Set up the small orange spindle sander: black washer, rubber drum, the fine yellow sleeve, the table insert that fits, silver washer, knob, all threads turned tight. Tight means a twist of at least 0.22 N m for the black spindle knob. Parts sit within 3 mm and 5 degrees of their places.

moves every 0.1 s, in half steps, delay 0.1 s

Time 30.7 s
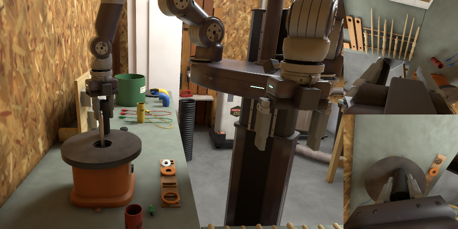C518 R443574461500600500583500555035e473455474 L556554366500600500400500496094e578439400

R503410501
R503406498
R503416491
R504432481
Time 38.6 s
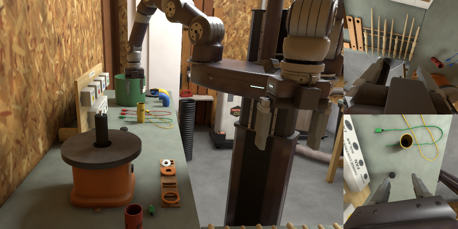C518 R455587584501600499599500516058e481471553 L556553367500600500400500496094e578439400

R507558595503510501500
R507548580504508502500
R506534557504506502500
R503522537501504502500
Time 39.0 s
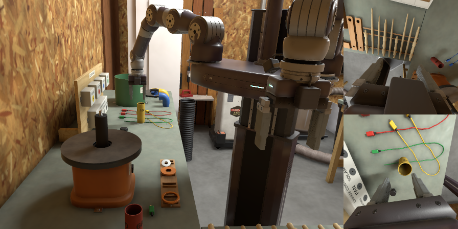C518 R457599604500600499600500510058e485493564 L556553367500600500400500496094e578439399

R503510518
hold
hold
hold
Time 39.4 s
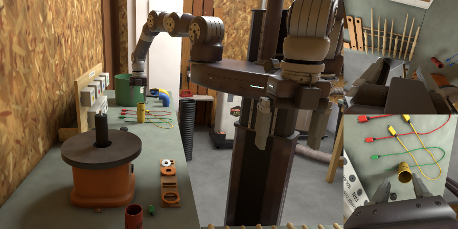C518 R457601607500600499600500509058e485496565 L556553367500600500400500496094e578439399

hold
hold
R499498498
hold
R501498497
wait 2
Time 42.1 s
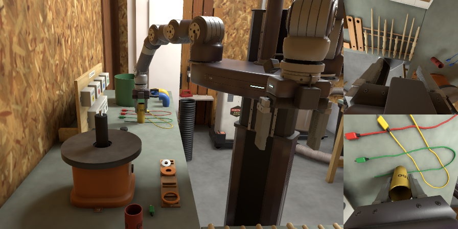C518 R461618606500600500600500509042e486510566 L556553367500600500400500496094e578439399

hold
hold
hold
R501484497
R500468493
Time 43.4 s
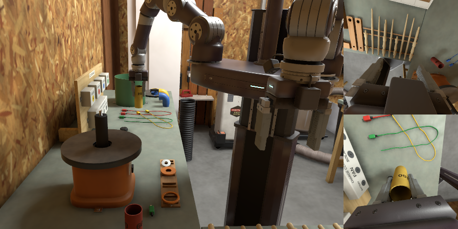C518 R460586582499600501600500508041e483472555 L556554367500600500400500496094e578439399

R499418396
R500426391
R497440387499500498500
R491448385
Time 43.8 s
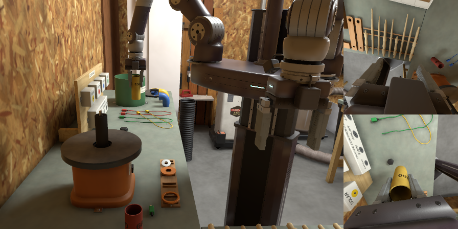C518 R459570559499600501600501508041e485453539 L556554367500600500400500496094e578439400

R481454382
R472458383
R467462382
R464466381497502499500
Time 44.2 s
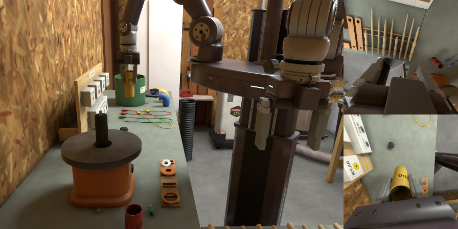C518 R452559531500600501600500508041e485442517 L556554367500600500400500496094e578439400

R468472376
R475476373
R488480374
R497480373
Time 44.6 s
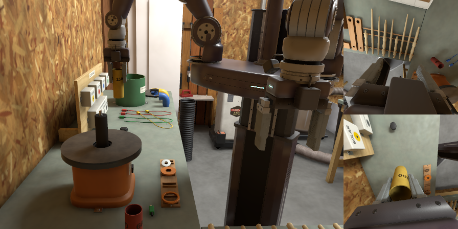C518 R447555508500600501600500507041e485440505 L556554366500600500400500496094e578439400

R509482372
R519480373
R530480375
R535480376
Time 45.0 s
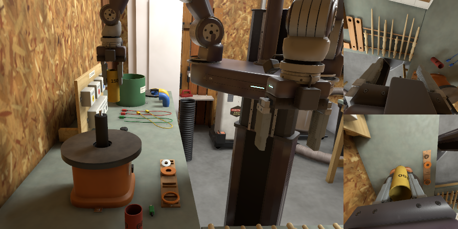C518 R448551481500600501600500507041e488438491 L556554366500600500400500496094e578439400

R534480377
R532478378497502499500
R521480390
R510484403
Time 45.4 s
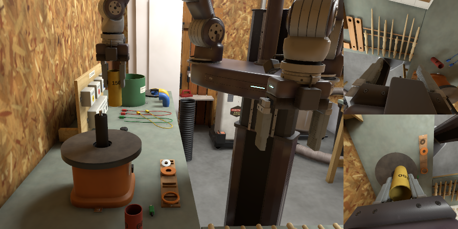C518 R455547455500600501600500506041e494437479 L556554366500600500400500496094e578439400

R504490429
R502492457
R501496480
hold
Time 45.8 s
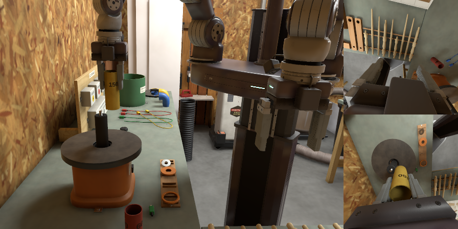C518 R455545442500600501600500506041e495438471 L556554366500600500400500496094e578439400

R502498499
hold
R496498501
R473498504
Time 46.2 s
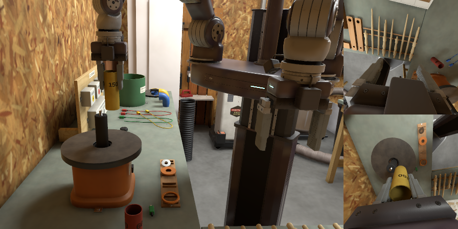C518 R455545441500600500600500506041e494439471 L556554366500600500400500496094e578439400

R453500506
R456504506
R472508505
R488514504
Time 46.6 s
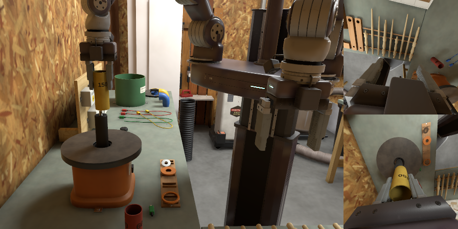C518 R447546442500600500600500506041e490441471 L556554366500600500400500496094e578439400

R499518503
R503518501
R501516502
R501514502
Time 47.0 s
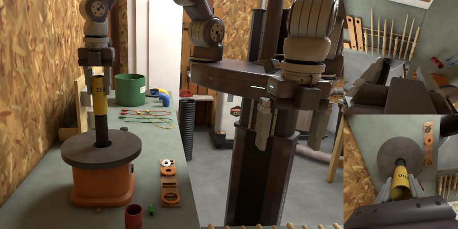C518 R446550442500600500600500506041e488444470 L556554366500600500400500496094e578439400

R501512502
R503510501
R501514502
hold
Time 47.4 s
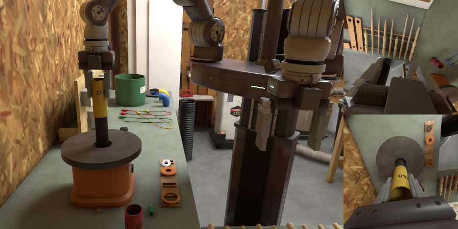C518 R446552442500600500600500506042e487445469 L556554366500600500400500496094e578439400

hold
R501500502
hold
hold
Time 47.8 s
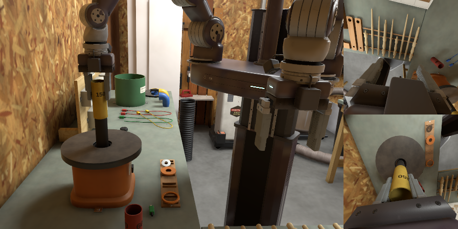C518 R446553442500600500600500506041e486446469 L556554366500600500400500496094e578439400

hold
R502498503
hold
R502498503
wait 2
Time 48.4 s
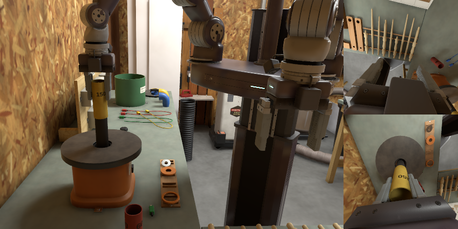C518 R446553442500600500600500506041e486446469 L556554366500600500400500496094e578439400

R502508503
R502518503
R501526502
R503528501
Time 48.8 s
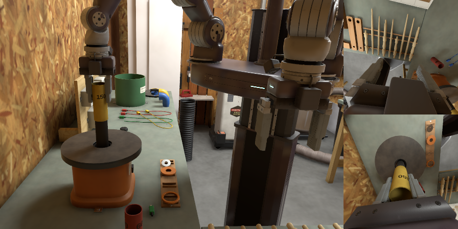C518 R446556443500600500600500506042e485447468 L556554366500600500400500496094e578439400

R503530501
R502532503
R502534503
R501532502
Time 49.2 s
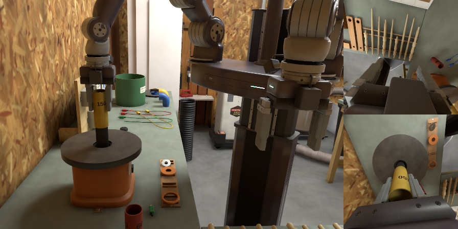C518 R446563443500600500600500506042e482450466 L556554366500600500400500496094e578439400

R503530501
R503532501
R503532501
R503532501
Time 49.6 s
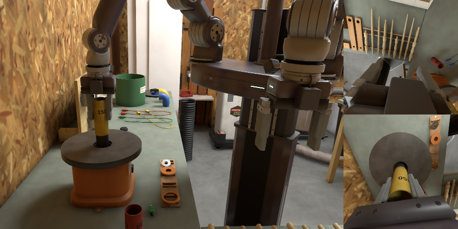C518 R446570443500600500600500506042e479455464 L556554366500600500400500496094e578439400

R501530502
R503530501
R503526501
R503522501
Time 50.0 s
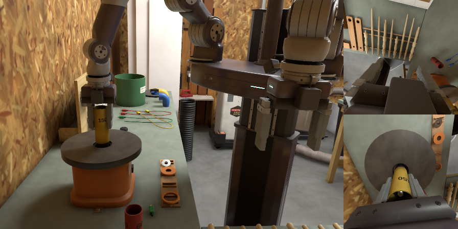C518 R446577443500600500600500506042e477460462 L556554366500600500400500496094e578439400

R503516501
R501510502500500500528
hold
hold
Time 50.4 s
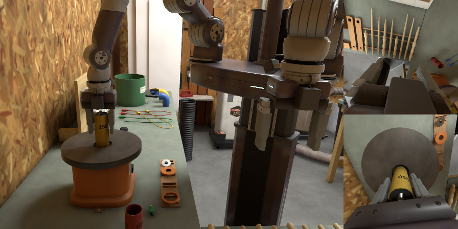C518 R446581443500600500600500506068e475463461 L556554366500600500400500496094e578439400

R503498501
hold
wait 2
R501484502
R501466502
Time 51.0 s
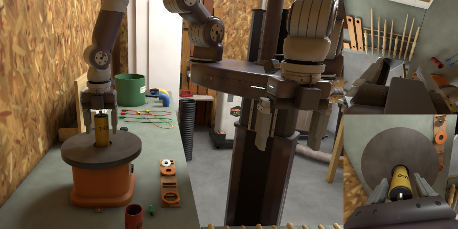C518 R446581442500600500600500506070e475463461 L556554366500600500400500496094e578439400

R503440501
R507422500500498500500
R522414497500490500500
R540418491500480500503
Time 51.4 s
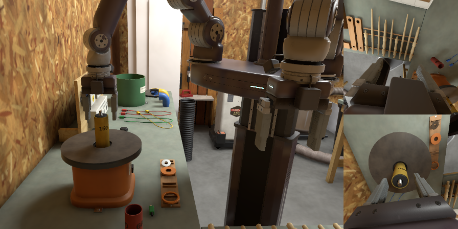C518 R447567442500600500600500507070e480455464 L556554366500600500400500496094e578439400

R565444484500466500500
R586478480502456499500
R597514474501448497500
R598544473499442498500
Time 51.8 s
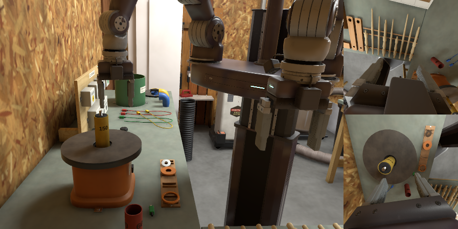C518 R461558438499600500594501533073e491444465 L556554366500600500400500496094e578439400

R594568471503440501500
R584580471505440504500
R574588473511442509500
R567590478517442517500
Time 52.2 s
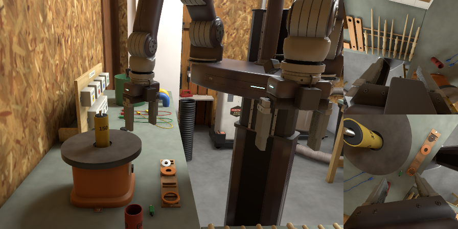C518 R480573432497600503571500570073e497450454 L556554366500600500400500496094e578439400

R559590486518446526500
R546584492514452531500
R539588497513450537500
R536596499514448544500
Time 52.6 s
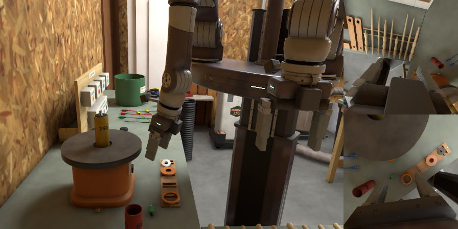C518 R491592428474596511540500592073e510467439 L556554366500600500400500496094e578439400

R535596498510448546500
R533586494502452542500
R527568496500460534500
R517546500499472523500
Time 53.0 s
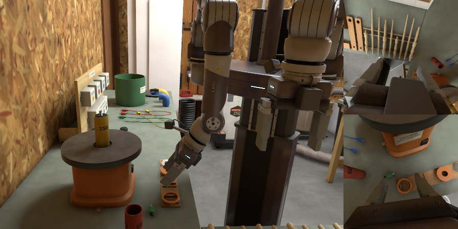C518 R498612427442582503505500600073e530493434 L556554366500600500400500496094e578439400

R509524503498484511500
R504510502
hold
R501500502500500500500
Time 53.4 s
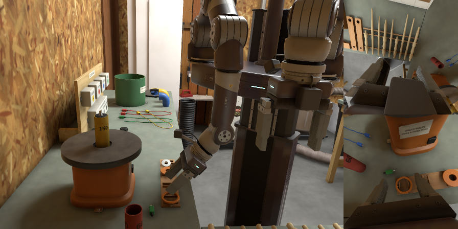C518 R500616426436577497495500600073e537503435 L556554366500600500400500496094e578439400

hold
hold
R500524507
R498546511
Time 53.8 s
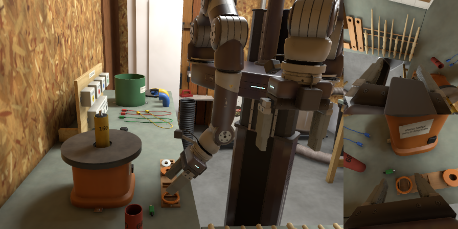C518 R500617426436577497495500600073e538503435 L556554366500600500400500496094e578439400

R498544508
R499530503
R501520502
R501514502
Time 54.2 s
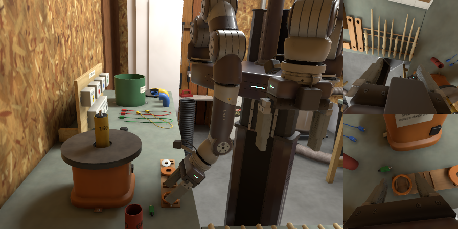C518 R500626427436577497495500600073e537512435 L556554366500600500400500496094e578439400

R501510502
R499506503
R499502503
hold
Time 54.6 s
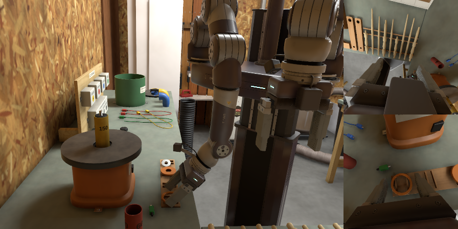C518 R500628427436577497495500600073e537515435 L556554366500600500400500496094e578439400

R499500503500500500478
hold
hold
R501498502
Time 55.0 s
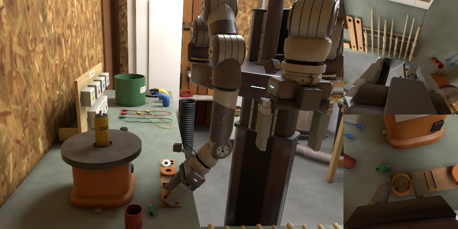C518 R500628427436577497495500600057e537515435 L556554366500600500400500496094e578439400

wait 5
R498500504
hold
hold
hold
R498486501
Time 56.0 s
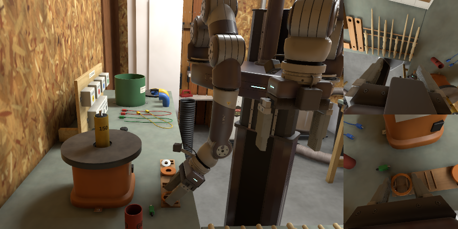C518 R500628427436577497495500600057e537515435 L556554366500600500400500496094e578439400

R497468502
R492444503
R484422501
R475402503501502502500
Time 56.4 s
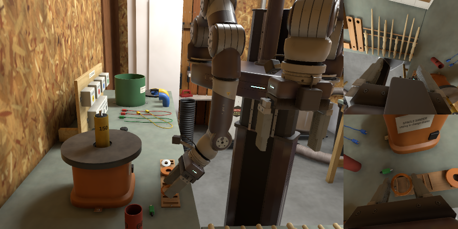C518 R498620428436577496495500600057e536508435 L556554366500600500400500496094e578439400

R468390503501504502500
R461386503
R455386505501504502500
R450390508499504503500
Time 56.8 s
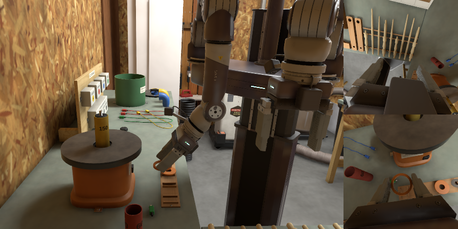C518 R491596428437577497496500600057e530486438 L556554366500600500400500496094e578439400

R442396511499504503500
R433402520501504502500
R426408527501504502500
R422414532501504502500
